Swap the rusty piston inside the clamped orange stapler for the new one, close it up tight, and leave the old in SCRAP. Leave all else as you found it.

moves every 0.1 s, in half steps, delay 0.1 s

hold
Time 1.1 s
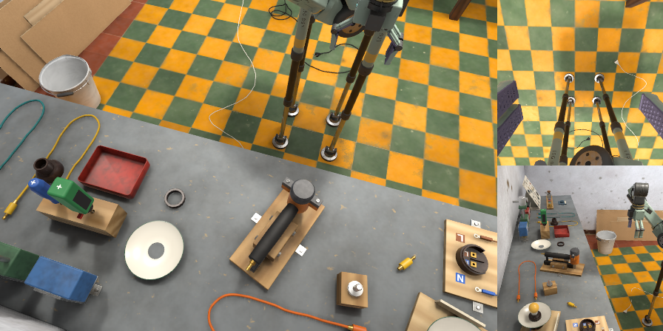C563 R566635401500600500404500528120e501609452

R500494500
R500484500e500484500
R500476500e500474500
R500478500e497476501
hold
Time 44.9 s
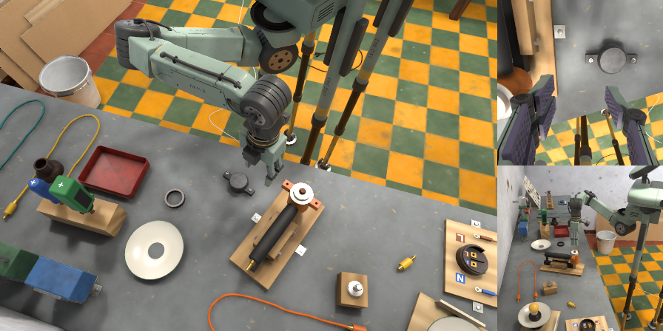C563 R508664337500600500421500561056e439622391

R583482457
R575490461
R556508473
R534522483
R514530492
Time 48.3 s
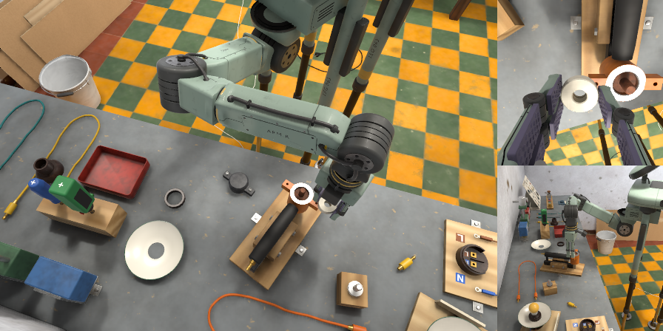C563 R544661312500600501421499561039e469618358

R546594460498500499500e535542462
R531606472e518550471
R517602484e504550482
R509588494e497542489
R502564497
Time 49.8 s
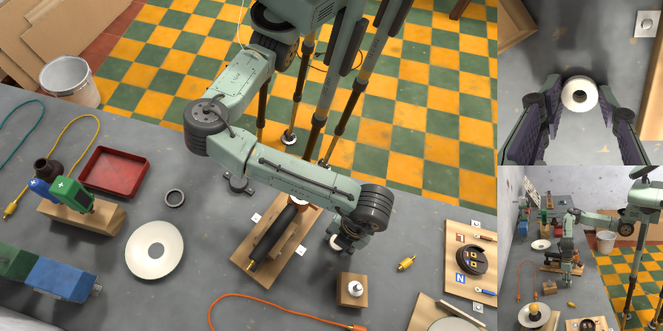C563 R556698303500600500421500561046e477636347

hold
hold
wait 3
R500492500
R500484500
R498476499
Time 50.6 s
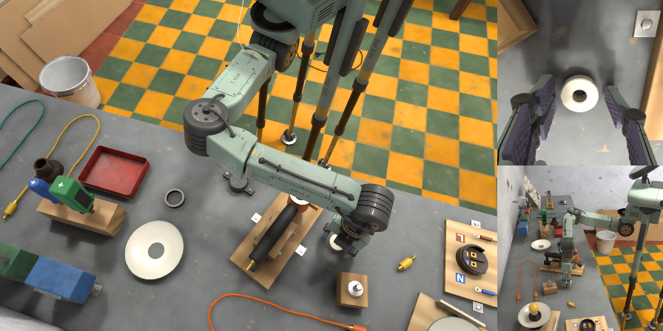C563 R556697303500600500421500561055e477635347

R498466499500500500481
R497446501e503470507
R498426503e504460509
R490410508e498454515
R482406517e493454519
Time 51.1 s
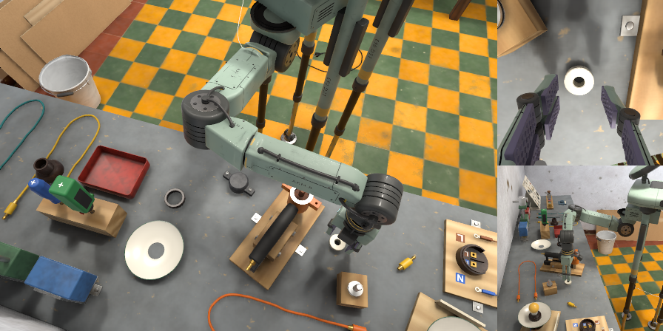C563 R555684303500600500421500561043e477629348

R469408528e478456529
R456418539e464462536
R439440550e446474547
R430462561e435484554
R428482564e433494556
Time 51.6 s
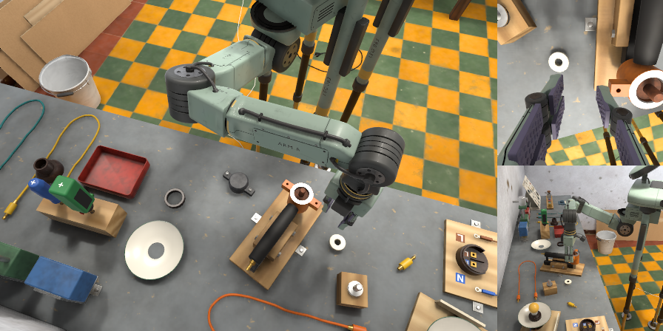C563 R545662311501600500421501561036e469619357

R431494559e436502555
R451512543
R467526527
R486532512
R496530502
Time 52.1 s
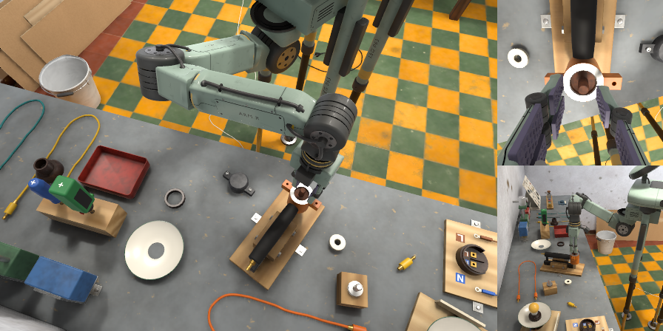C563 R531662325500600500421501561036e454620370

R500522500
R502516501
R500508500
hold
hold
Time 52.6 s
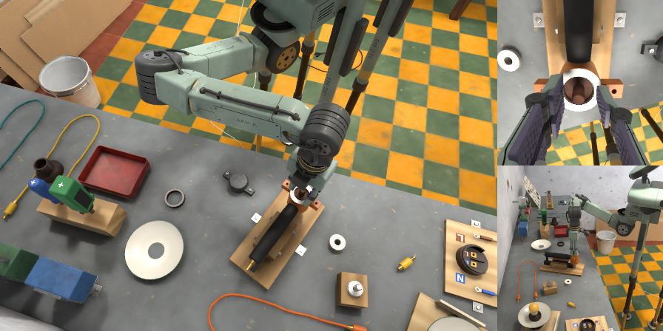C563 R530667325500600500421500561036e453622369

hold
R500500500500500500464
hold
hold
hold
hold
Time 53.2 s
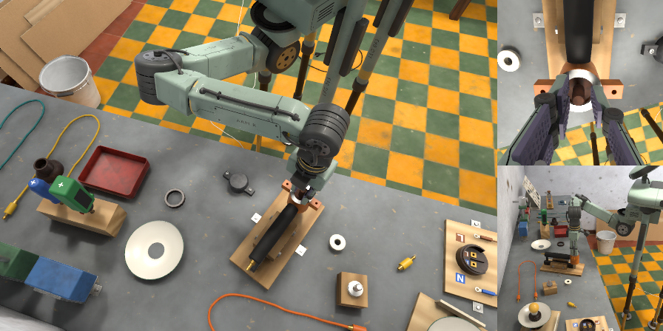C563 R530667325500600500421500561015e453622369

hold
hold
hold
hold
hold
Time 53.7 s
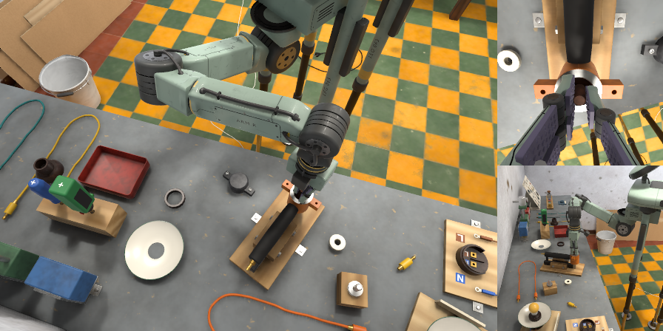C563 R530667325500600500421500561011e453623369

R500488500
R500472500
R500454500
R502442501
R500438500e513468506
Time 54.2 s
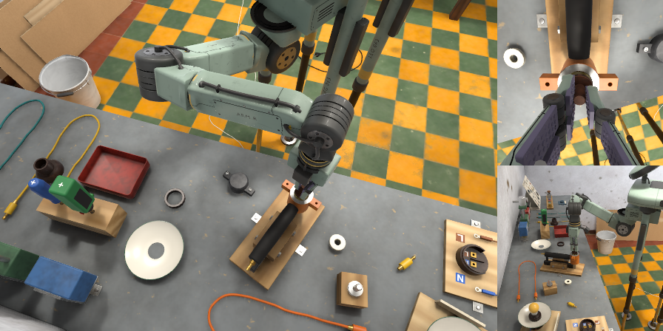C563 R530659325500600500421500561011e455619370

R499442502e512468507
R483452508
R464464518499500502500
R431478533495498504500
R404492547490498508500
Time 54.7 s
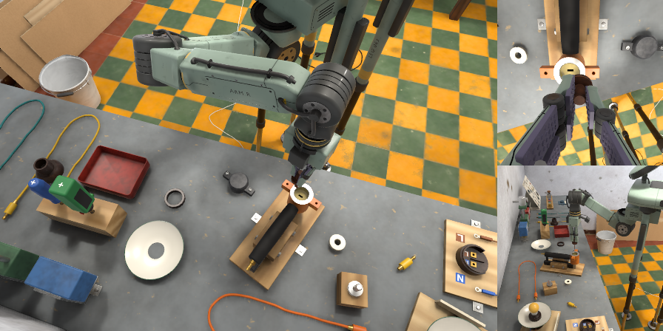C563 R525647328500600499421500561011e454614373

R385500554486498512500
R379502557482498515500e433508625
R379502557481498516500e443498648
R380502558480498518500e458496662
R381504557478496517500e469512666
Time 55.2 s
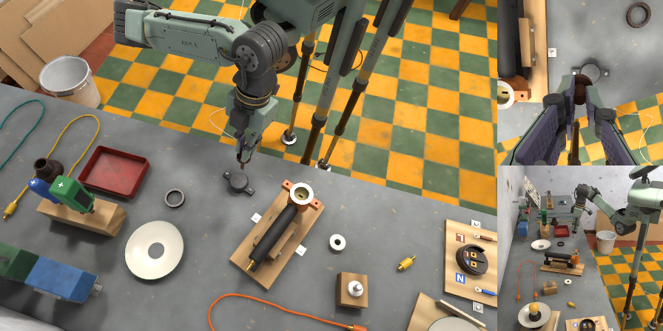C563 R494647343488598483419501559011e437617403

R381502557478496517500e481526666
R384502556478498517500e499532668
R381502557478498517500e509554662
R379502557478498517500e511586640
R382502555476498516500e516608620
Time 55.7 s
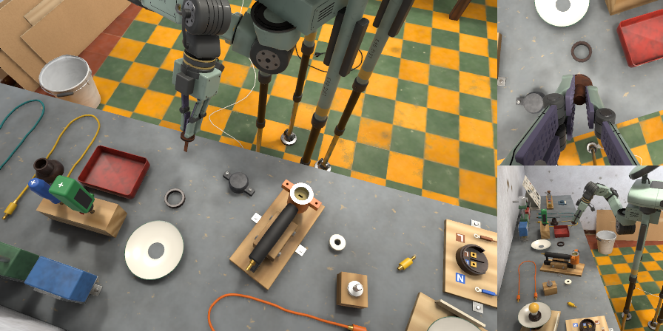C563 R462648358475589462417500556011e433626448

R380506556476498516500e527620610
R384512556478498517500
R388526554479498515500
R393540549483498513500e551628562
R415554540488500509500e551606543
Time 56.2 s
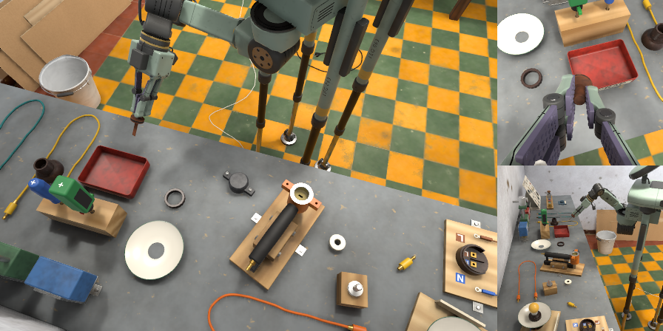C563 R430652373464575444416500554011e441659476

R444560527492500505500
R468554514
R488536504
R498518499
hold
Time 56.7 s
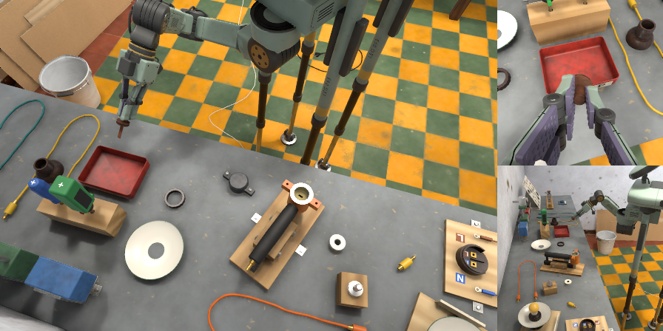C563 R419664379462570440415500553011e452681483

hold
hold
R495506490
R488512474
R477526453
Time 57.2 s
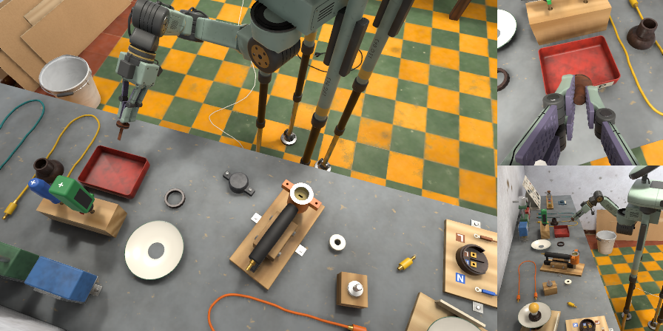C563 R419666377462571440415500553011e451681482

R471536440500498500500e475508464
R466548433e477512460
R468552436500498500500
R475550449
R480544464499498502500
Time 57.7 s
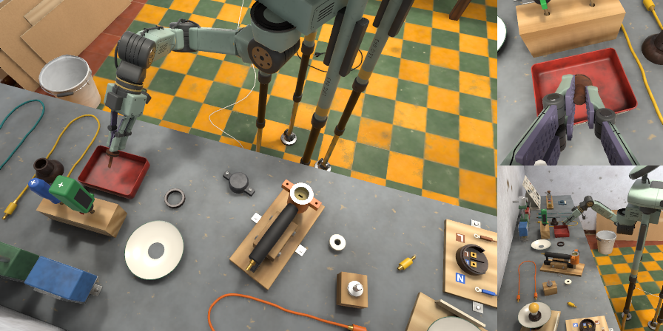C563 R411677361464571440414501552011e445684472

R485536475
R490528482
R490526485
R489526487
R491522488
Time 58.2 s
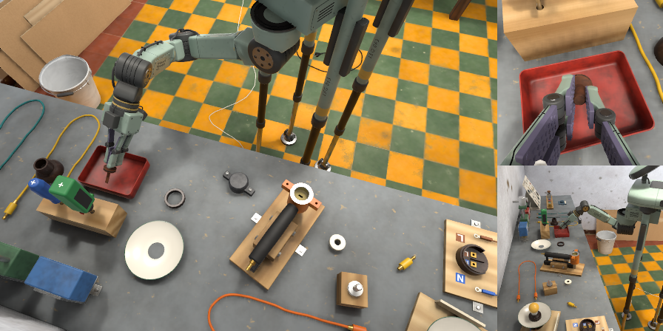C563 R407686355464571439414500551011e445690468

R495512492
R498506496
hold
hold
hold
R500500500500500500525
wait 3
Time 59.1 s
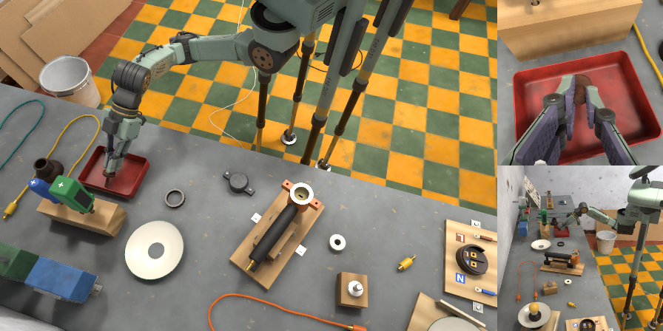C563 R406689353464571439414500551011e445691466

hold
hold
hold
hold
hold
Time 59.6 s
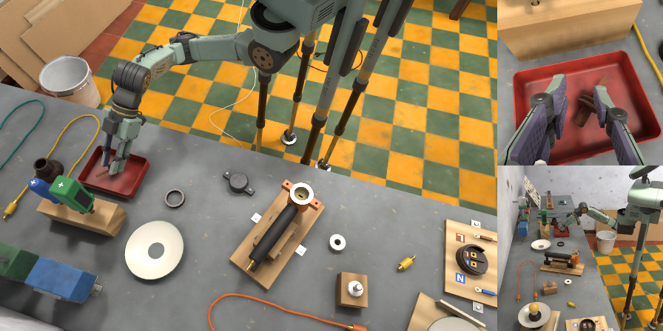C563 R406688353464571439414500551036e445691466

hold
hold
hold
R502488504
R505474508e493478508
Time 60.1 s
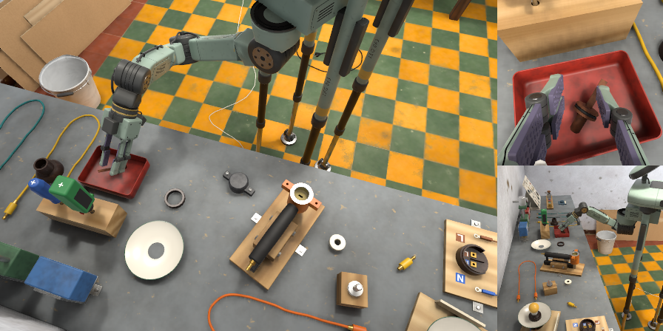C563 R406688354464571439414500551036e445692466

R506462509
R507454511
R517440510
R530426509501498498500
R556420497502496497500e471434490
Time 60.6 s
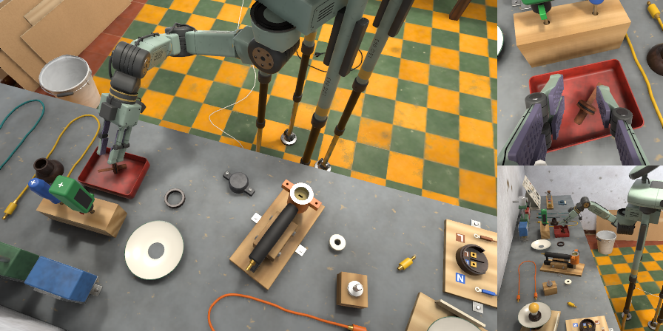C563 R410673357464571439414500551036e441682467

R579422482505496496500
R598436466507494497500
R608454453509492496500e459422440
R612470446511490493500e462420423
R615478441513488494500e465424411
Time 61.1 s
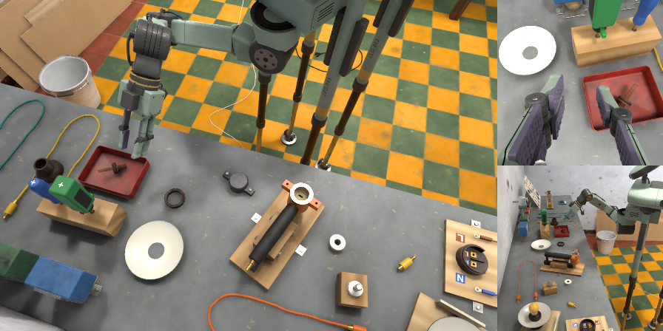C563 R433658349469576442412500547036e433665459

R614486440513488494500
R615492439513488494500
R614496436511488493500e491436387
R615500434513488494500e501438379
R609502435513488494500e511444382
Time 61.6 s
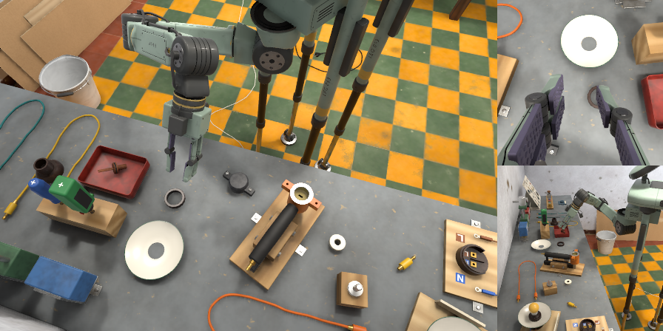C563 R464655332480584449407500537036e427645431

R613504433513486494500
R609504435512488496500
R611504436512488496500
R612504435512488496500e553464382
R612504435512488496500e562468386
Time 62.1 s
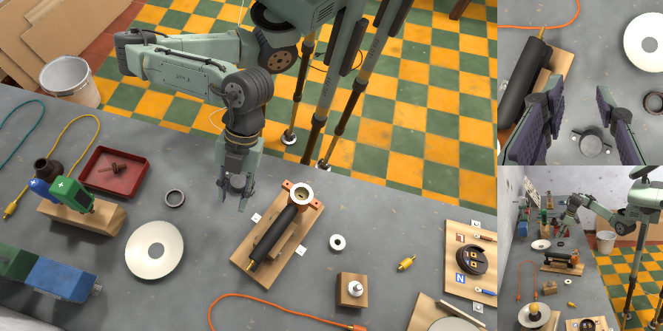C563 R494656314488590459404499527036e434632397

R612504435512488496500e571472391
R609504435512488496500
R610504434514488497500
R610504434514488497500
R610504434511488497500e600492416
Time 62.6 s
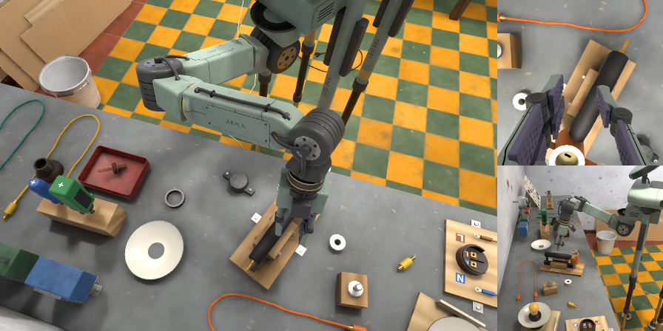C563 R524657297495595471401499516036e454625367

R608506434509490496500e603492427
R608510434508492498500e608500434
R603520439505494499500e607508443
R585534449503496499500e587516457
R563544459501496498500e564522468
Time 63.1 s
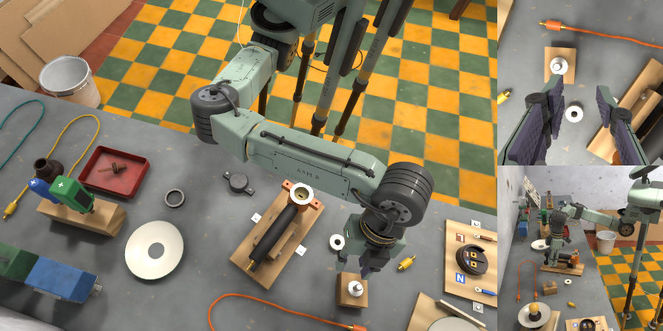C563 R553661280498598480400500509036e483624347

R534542474
R512534488
R500518496
hold
hold
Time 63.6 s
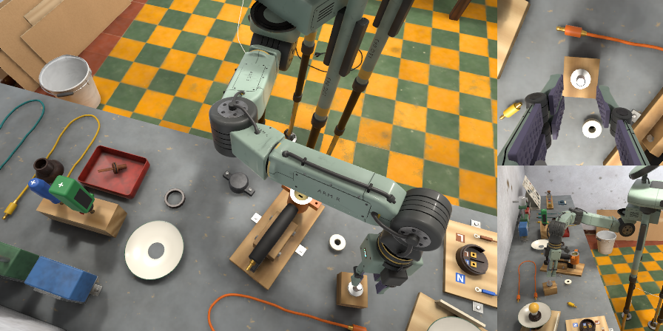C563 R560668275498598480400500508036e492629342

hold
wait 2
R498510499
R498522496
R498538496
R498546496
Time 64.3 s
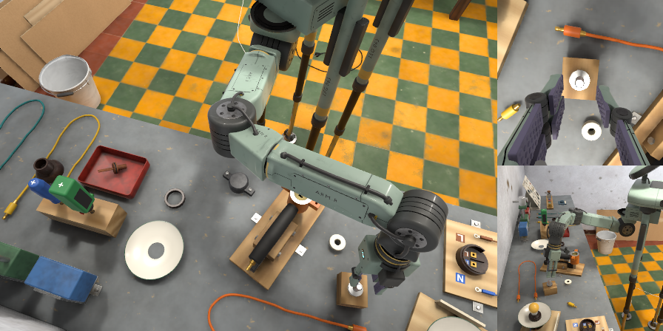C563 R560671275499598480400500508036e491630342

R499544497
R500538500
R500528500e496506500
R500520500
R498508499
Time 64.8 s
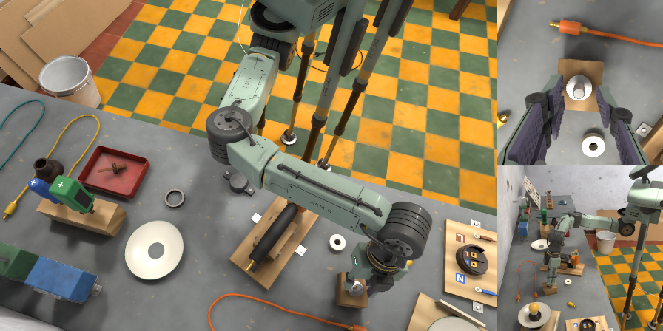C563 R560681275499598480400500507036e490635342

hold
R500500500
R500500500500500500464
R500500500
hold
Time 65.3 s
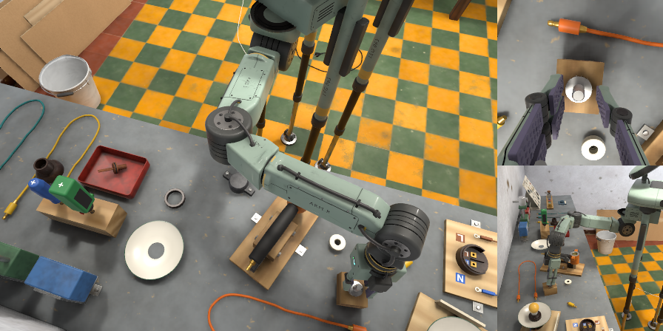C563 R559682275499598480400500507035e489636342

hold
hold
hold
hold
hold
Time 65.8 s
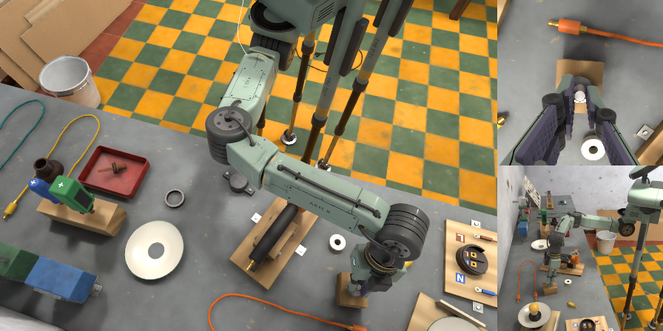C563 R559682275499598480400500507012e489636342

hold
hold
R500484500
R500466500
R500450500
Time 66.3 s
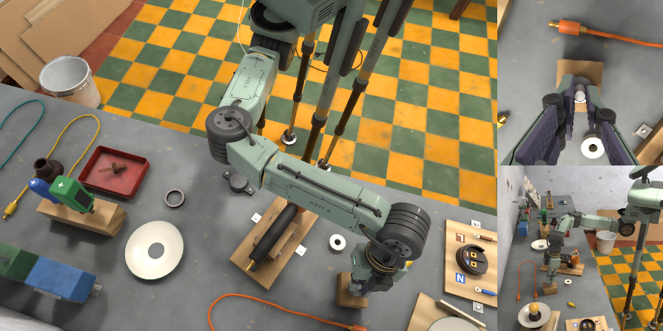C563 R559679274499598479400500507012e490634342

R501444503
R502448508
R500464512499500502500
R501478510e499482506
R501486510
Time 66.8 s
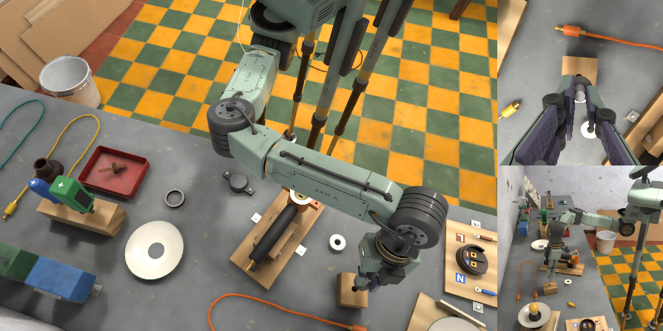C563 R560668276498598479400500507012e491630343

hold
hold
hold
hold
R500482500
R498460503500494500500
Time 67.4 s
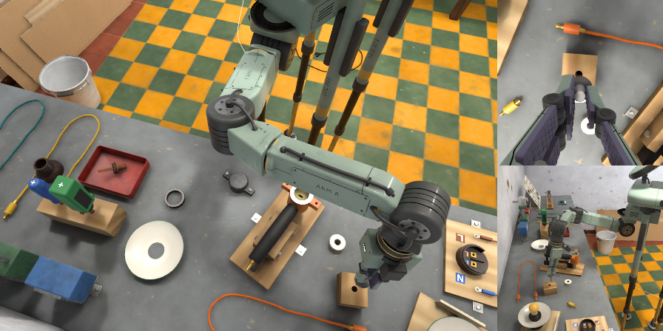C563 R560667277498598479400500507012e491628343

R490436517500476500500
R480422532500458500500e471468520
R467424550500444500500e450474528
R459444564502434501500e437490530
R452464576502428501500e425508531
